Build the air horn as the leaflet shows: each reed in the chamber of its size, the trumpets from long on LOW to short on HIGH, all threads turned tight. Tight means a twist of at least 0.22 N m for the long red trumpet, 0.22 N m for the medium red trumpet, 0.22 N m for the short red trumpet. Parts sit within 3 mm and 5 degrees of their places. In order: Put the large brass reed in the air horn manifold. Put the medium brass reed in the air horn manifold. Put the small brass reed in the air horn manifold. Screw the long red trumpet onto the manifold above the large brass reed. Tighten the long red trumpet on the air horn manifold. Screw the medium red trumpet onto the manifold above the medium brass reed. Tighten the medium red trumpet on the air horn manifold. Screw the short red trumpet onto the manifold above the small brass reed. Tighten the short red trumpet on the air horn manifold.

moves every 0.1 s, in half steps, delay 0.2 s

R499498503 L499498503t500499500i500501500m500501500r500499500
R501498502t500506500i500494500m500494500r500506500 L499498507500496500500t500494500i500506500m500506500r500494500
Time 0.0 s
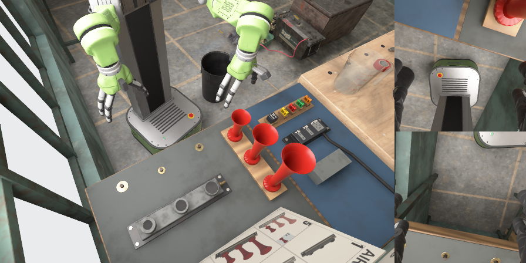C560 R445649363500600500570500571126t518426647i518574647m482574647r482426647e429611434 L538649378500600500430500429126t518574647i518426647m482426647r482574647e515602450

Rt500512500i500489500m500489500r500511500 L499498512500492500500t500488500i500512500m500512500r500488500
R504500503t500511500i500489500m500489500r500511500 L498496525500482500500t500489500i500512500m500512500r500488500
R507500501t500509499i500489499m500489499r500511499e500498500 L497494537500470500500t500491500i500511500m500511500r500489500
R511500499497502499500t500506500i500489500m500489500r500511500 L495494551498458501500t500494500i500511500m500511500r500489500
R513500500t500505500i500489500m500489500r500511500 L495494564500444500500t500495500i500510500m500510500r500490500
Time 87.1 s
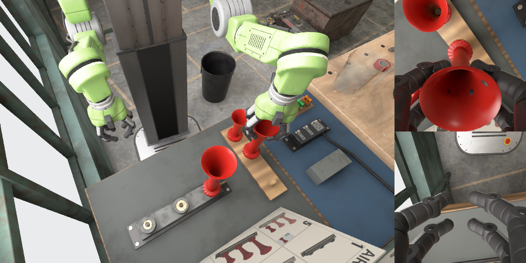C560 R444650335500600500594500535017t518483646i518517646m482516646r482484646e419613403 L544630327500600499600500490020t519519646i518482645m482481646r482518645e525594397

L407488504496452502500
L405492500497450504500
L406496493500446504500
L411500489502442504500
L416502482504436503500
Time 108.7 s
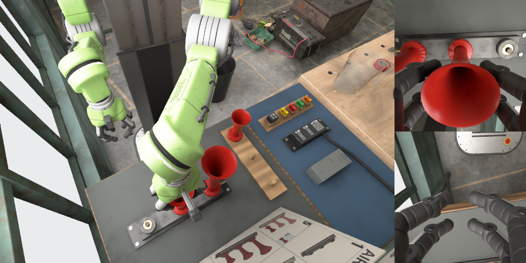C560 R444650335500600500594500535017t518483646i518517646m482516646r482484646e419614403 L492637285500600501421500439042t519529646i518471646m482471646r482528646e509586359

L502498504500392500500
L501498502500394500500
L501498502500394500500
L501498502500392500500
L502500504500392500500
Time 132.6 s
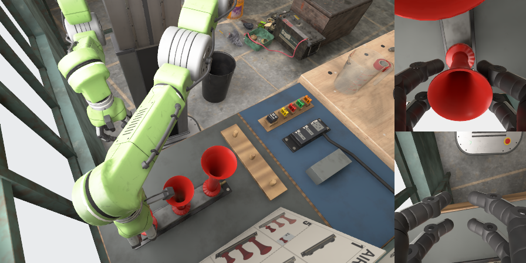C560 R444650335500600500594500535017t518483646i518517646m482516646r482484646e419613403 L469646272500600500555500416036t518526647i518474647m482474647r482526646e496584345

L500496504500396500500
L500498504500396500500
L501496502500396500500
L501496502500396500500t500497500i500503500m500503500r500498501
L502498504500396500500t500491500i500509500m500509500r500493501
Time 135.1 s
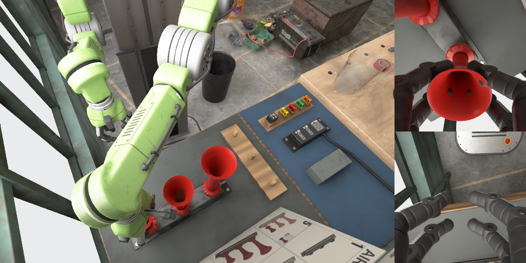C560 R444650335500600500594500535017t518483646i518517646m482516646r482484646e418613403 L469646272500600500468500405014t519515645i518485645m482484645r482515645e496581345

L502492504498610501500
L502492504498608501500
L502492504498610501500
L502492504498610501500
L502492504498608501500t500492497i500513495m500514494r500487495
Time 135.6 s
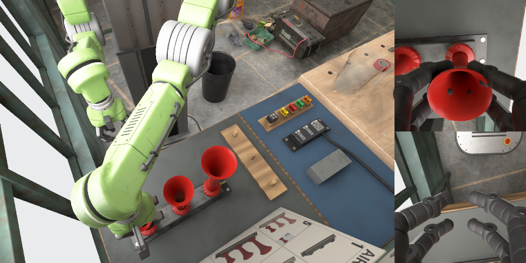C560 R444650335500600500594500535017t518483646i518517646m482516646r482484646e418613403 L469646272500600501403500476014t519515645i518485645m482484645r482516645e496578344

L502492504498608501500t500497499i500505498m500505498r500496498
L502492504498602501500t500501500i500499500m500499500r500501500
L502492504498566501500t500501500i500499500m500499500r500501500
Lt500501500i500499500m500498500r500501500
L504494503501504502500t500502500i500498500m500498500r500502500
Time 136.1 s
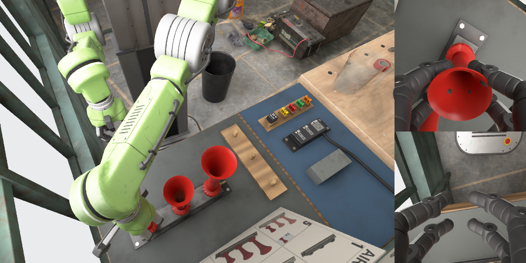C560 R444650335500600500594500535017t518483646i518517646m482516646r482484646e418613403 L469646272501600500424501565017t519517645i518483646m482483646r482517646e496576345

Lt499506500i500493500m500494500r500506500
L502494504t499508500i500491500m500492500r500508500
Lt499508500m500494500r500508500
Lt500507501i500497501m500497501
L503502505500472500500t500502501r500501501
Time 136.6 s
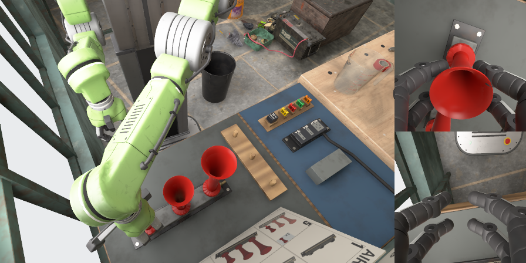C560 R444650335500600500594500535017t518483646i518517646m482516646r482484646e418613403 L469645272500600500427500569032t518524646i518476646m482476646r482524646e496575344

L502502504500432500500t500499501
L502500504500404500500
L501498502500396500500t500498500r500499500
L502498504500396500500
L502498504500396500500
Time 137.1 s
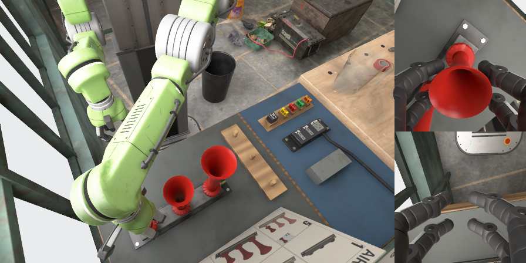C560 R444650335500600500594500535017t518483646i518517646m482516646r482484646e419614403 L469646272500600500403500524036t518527647i518474647m482474647r482527647e496578344

L502498504500396500500
L502498504500396500500
L502498504500396500500
L501498502500396500500
L501498502500394500500
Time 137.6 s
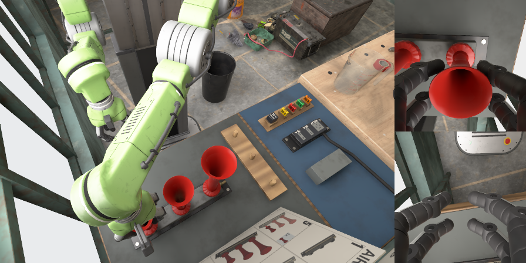C560 R444650335500600500594500535017t518483646i518517646m482516646r482484646e419614403 L469646272500600500425500434035t518526647i518474647m482474647r482526647e496581345

L502498504500394500500
L502498504500396500500
L502498504500396500500
L502498504500396500500
L501498502500396500500
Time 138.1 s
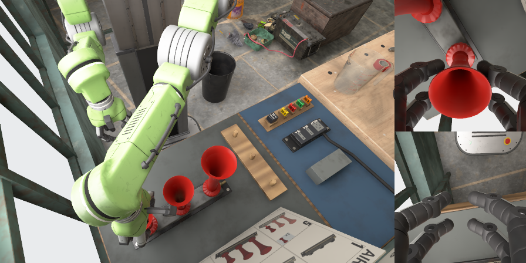C560 R444650335500600500594500535017t518483646i518517646m482516646r482484646e419613403 L469645272500600500512500401035t518526647i518474647m482474647r482526647e496583345

L499498503500396500500
L499498503500396500500
L502500504500396500500
L502498504500396500500
L502498504500396500500
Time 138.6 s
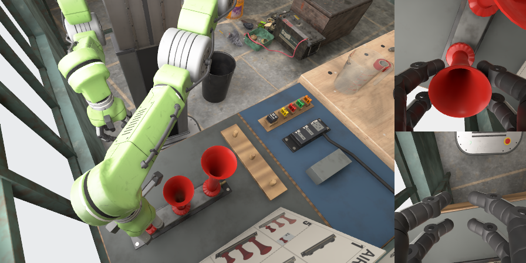C560 R444650335500600500594500535017t518483646i518517646m482516646r482484646e419613403 L469646272500600500588500453035t518526647i518474647m482474647r482526647e496584345

L502498504500394500500i500501500m500501500r500499500
L501498502500394500500t500494500i500507500m500507500r500494500
L502498504500396500500t500488500i500512500m500512500r500488500
L502498504500424500500t500488500i500512500m500512500r500488500
L501498502498464501500t500499500i500502500m500505500r500494500
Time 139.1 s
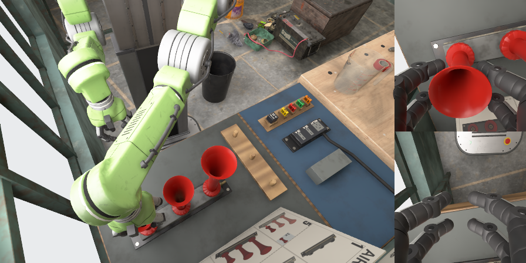C560 R444650335500600500594500535017t518483646i518517646m482516646r482484646e419613403 L469646272500600500589500546029t518523647i518478647m482477647r482524647e496585345

L501498502498504501500t500496498i500508496m500508496r500494497
L501498502500536500500t500490495i500516492m500516492r500486493
L501498502502566499500t500487494i500519491m500518491r500482491
L503496501500590500500t500492496i500514494m500513494r500486494
L503494501500604500500t500492497i500514494m500514494r500485494
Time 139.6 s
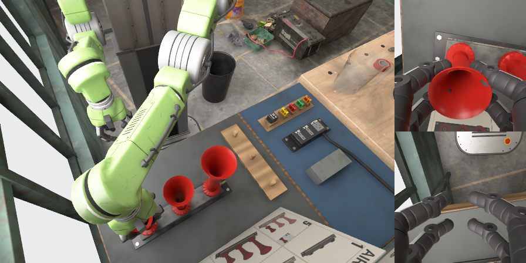C560 R444650335500600500594500535017t518483646i518517646m482516646r482484646e419614403 L469646272500600500585500552017t518517646i518484646m482484646r482518646e496585345

L501494502500610500500t500491496i500517493m500516493r500483493
L501494502500610500500t500490496i500519492m500519492r500481492
L501494502500610500500t500489495i500520491m500519491r500480491
L501494502500610500500t499489496
L501494502498610501500
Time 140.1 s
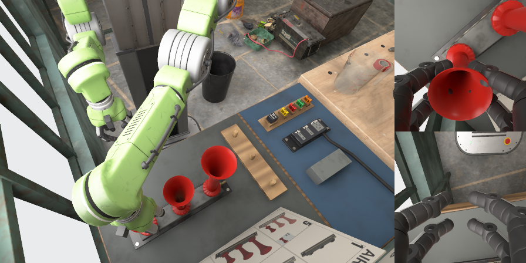C560 R444650335500600500594500535017t518483646i518517646m482516646r482484646e419613403 L469646272500600500592501460016t519516645i518484646m482484646r482517646e496584345

L501494502497610499500
L501494502499608498500
L501494502499608498500
L501494502500610500500
L502492504498610501500
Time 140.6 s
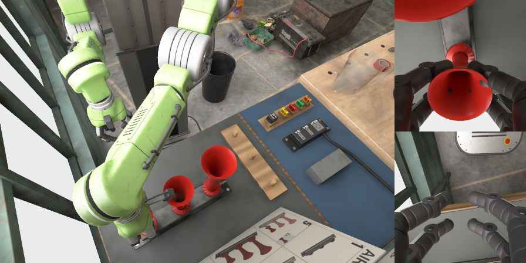C560 R444650335500600500594500535017t518483646i518517646m482516646r482484646e419613403 L469646272500600501516501401015t518515645i518484645m482484645r482517645e496582345

L502494504498610501500
L500494504498610501500
L500494504499608498500
L502494504500608500500
L502494504498610501500
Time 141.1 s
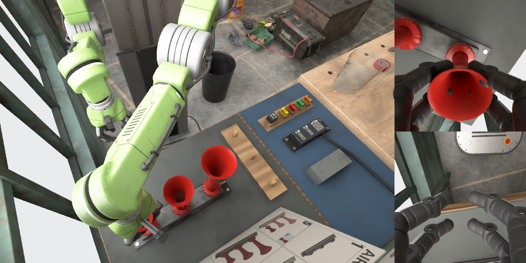C560 R444650335500600500594500535017t518483646i518517646m482516646r482484646e418613403 L469647272500600501425500434015t518515645i518484645m482484645r482517645e496580344

L502494504498610501500
L502492504498610501500t500491496i500518492m500519492r500481492
L502494504500610500500t500495499i500509497m500509497r500491497
L502494504500608500500t499500500i500501500m500500501r500500501
L502494504500580500500t500501500i500499500m500499500r500501500
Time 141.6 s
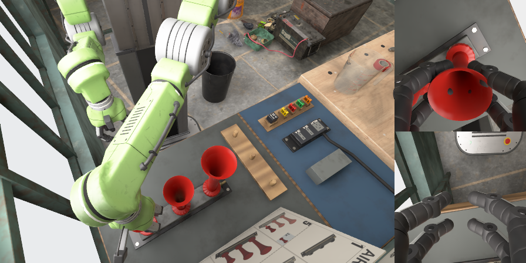C560 R444650335500600500594500535017t518483646i518517646m482516646r482484646e418613403 L469647272500600500404500528015t519516645i518484645m482484645r482517645e496577344

L502494504499538503500t500501499i500499499m500499499r500501499
Lt500501499i500498499m500498499r500501499
Lt500503499i500497499m500497499r500502499
L502496504500500500500t500507501i500493500m500493500r500506500
Lt500508502i500492501m500492501r500507501
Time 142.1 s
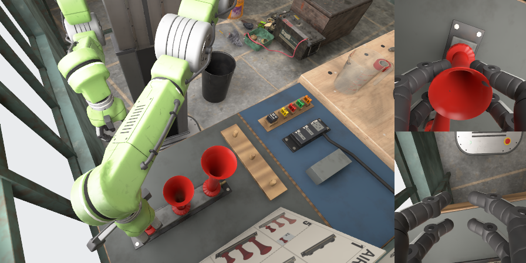C560 R444650335500600500594500535017t518483646i518517646m482516646r482484646e418613403 L469646272500600500427500569021t519519645i518481646m482481646r482520646e496576344

L503498505500486500500t500508502i500495501m500494501r500506501
L503500505500446500500t500503501m500498501r500502501
L502500504500410500500t500499500
L501498502500394500500r500499500
L501498502500392500500
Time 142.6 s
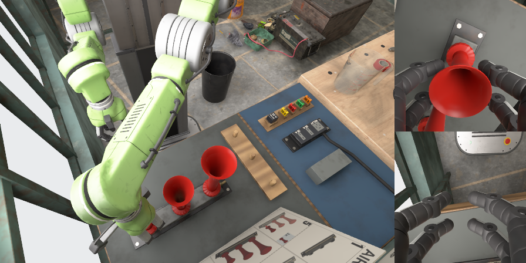C560 R444650335500600500594500535017t518483646i518517646m482516646r482484646e419614403 L469646272500600500412500548037t519528647i518474646m482474647r482527647e496577345

L502498504500390500500
L502498504500390500500
L502498504500392500500
L501498502500392500500
L502498504500392500500
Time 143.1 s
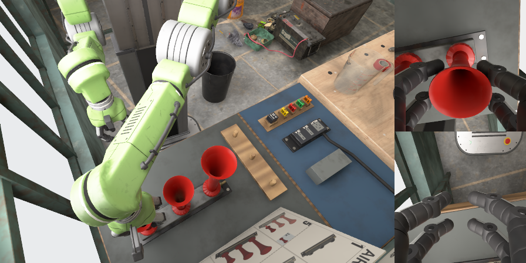C560 R444650335500600500594500535017t518483646i518517646m482516646r482484646e419613403 L469646272500600501413500451035t519526647i518474646m482474647r482526647e496580344

L502498504500390500500
L502500504500390500500
L502498504500390500500
L502498504500392500500
L501498502500392500500
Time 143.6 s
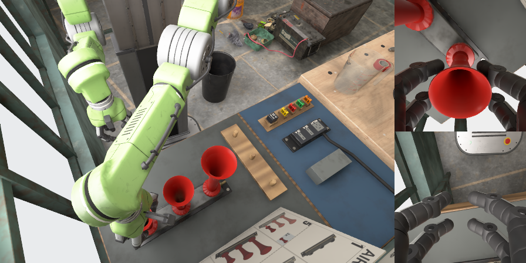C560 R444650335500600500594500535017t518483646i518517646m482516646r482484646e419614403 L469646272500600501494501400035t519526647i518474646m482474647r482526647e496583345

L501498502500392500500
L501498502500390500500
L502498504500390500500
L500498504500392500500
L500498504500392500500
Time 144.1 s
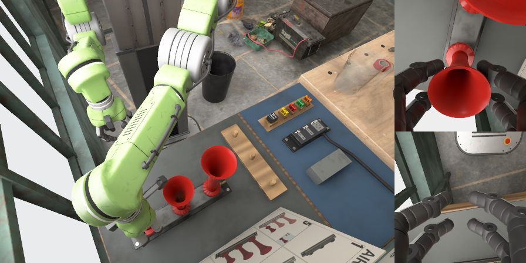C560 R444650335500600500594500535017t518483646i518517646m482516646r482484646e419613403 L469646272500600500581500442035t519526647i518474646m482474647r482526647e496584345

L502498504500392500500
L501498502500390500500
L501498502500390500500
L502498504500392500500
L502498504500392500500t500496500i500503500m500504500r500496500
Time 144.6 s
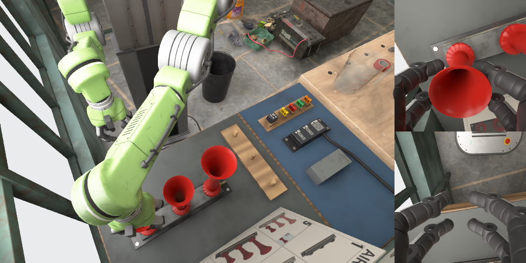C560 R444650335500600500594500535017t518483646i518517646m482516646r482484646e419613403 L469646272500600500593500537035t519526647i518474646m482474647r482526647e496585345

L502498504500390500500t500490500i500509500m500510500r500490500
L501498502498404501500t500488500i500511500m500512500r500488500
L501498502498444501500t500496500i500511500m500512500r500487500
L501498502500488500500t500503499i500503500m500501499r500498499
L501498502500524500500t500494498i500505498m500508497r500494497
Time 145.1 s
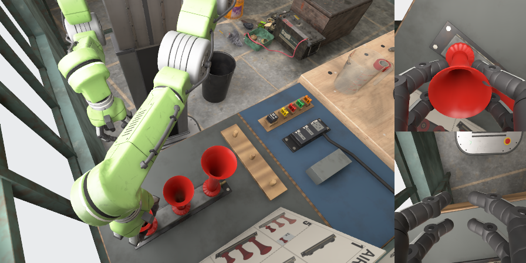C560 R444650335500600500594500535017t518483646i518517646m482516646r482484646e419613403 L469646272500600500527500596020t519518647i518481647m482482647r482518647e496586345

L502498504500552500500t500487495i500512494m500514493r500486493
L502498504500578500500i500512495r500485494
L502496504500596500500i500512495m500514494
L501496502500606500500t499490497i500514495m500515494r500484494
L501496502500606500500t499489496i500516494m500518493r500483493
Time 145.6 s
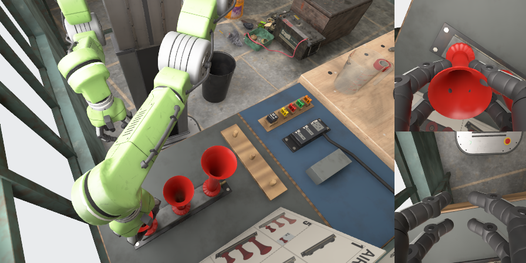C560 R444650335500600500594500535017t518483646i518517646m482516646r482484646e419613403 L469646272500600500563500578017t519516646i518483646m482483646r482517646e496586345

L501496502500606500500t499487496i500518493m500520492r500481492
L501496502500606500500t500487495
L501496502500606500500i500518492
L501496502499608498500
L501496502499606498500
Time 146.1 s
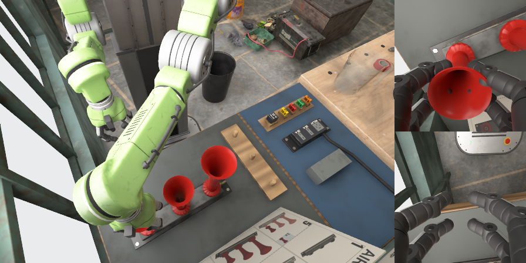C560 R444650335500600500594500535017t518483646i518517646m482516646r482484646e419613403 L469646272499600500600501491016t519515646i518483646m482484646r482516646e496585345

L502496504500606500500
L502496504500606500500
L502496504499606498500
L500496504499606498500
L500494504500606500500
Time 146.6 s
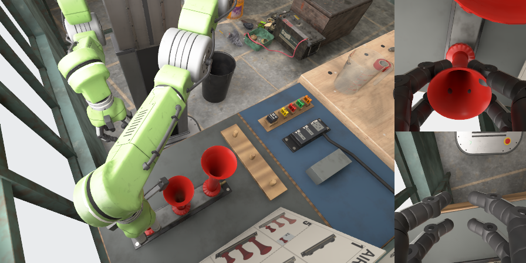C560 R444650335500600500594500535017t518483646i518517646m482516646r482484646e419613403 L469647272499600501548501412016t519515646i518483646m482484646r482516646e496583345

L502494504498606501500
L502496504498606501500
L502496504497608499500
L502494504498608501500
L502494504500606500500
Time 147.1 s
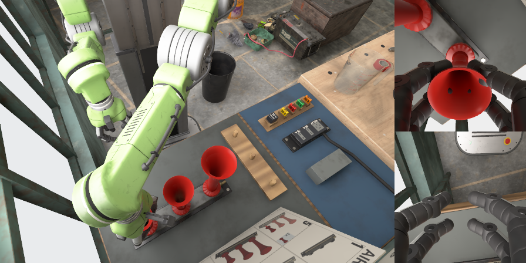C560 R444650335500600500594500535017t518483646i518517646m482516646r482484646e418613403 L469647272500600501455501411016t519515646i518483646m482484646r482516646e496581345

L502496504500602500500
L502496504498588501500
L502494504498574501500
L502494504498560501500
L502494504498548501500
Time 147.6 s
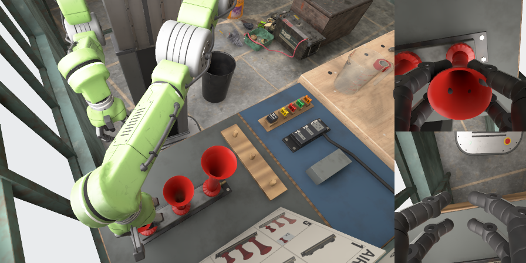C560 R444650335500600500594500535017t518483646i518517646m482516646r482484646e418613403 L469647272500600501402500479016t519515646i518483646m482484646r482516646e496579344

L502494504498538501500
L502494504498528501500t498489496i500519492r500480492
hold
hold
L503496505500500500500
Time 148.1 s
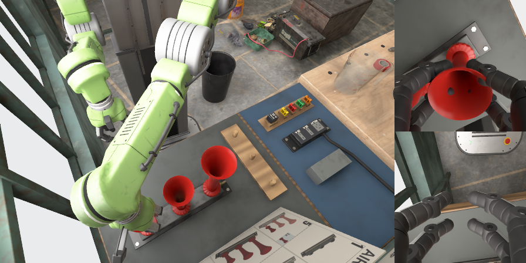C560 R444650335500600500594500535017t518483646i518517646m482516646r482484646e418613403 L469647272501600501401501514013t520513645i518484645m482486646r482516646e496578344

hold
hold
hold
hold
L502496504496502502500t499495498i500509496m500509496r500490496
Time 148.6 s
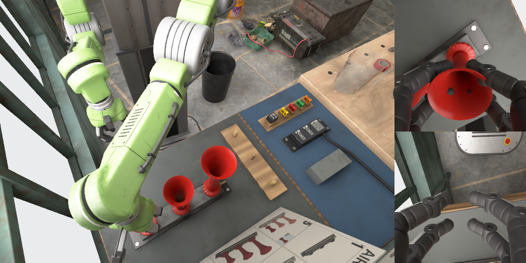C560 R444650335500600500594500535017t518483646i518517646m482516646r482484646e418613403 L469647272501600502401501513013t520514645i518484645m482486646r482516646e495577344

L502494504496500502500t500499500i500501500m500501500r500499500
L502494504496498502500t500501500i500499500m500499500r500501500
L502494504496496502500t500501500i500499500m500498500r500501500
L502494504496496502500t499502500i500498500m500498500r500502500
L502494504498494501500t499502500i500497500m500498500
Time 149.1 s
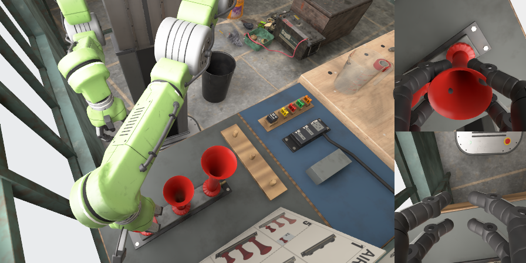C560 R444650335500600500594500535017t518483646i518517646m482516646r482484646e418613403 L469647272501600501401501511017t520516646i518482646m482483647r482518647e496578344

L502492504t499510500i500490500m500490500r500509500
L500488504t498517500i500482500m500482499r500516499
L500484504t498524499i500481501m500480500r500522499
L502484504m500485500r500515500
L504476503t500507500i500494500r500507500
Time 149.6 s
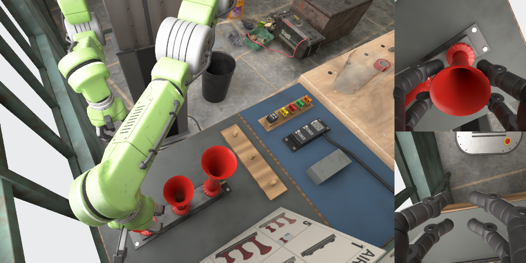C560 R444650335500600500594500535017t518483646i518517646m482516646r482484646e418613403 L469645272500600500400500508050t518533646i518467646m482468646r482533646e496578345

L504470503t500499501m500497500
L502466504
L499464503500504500500
L497466504500516500500
L496470506500530500500
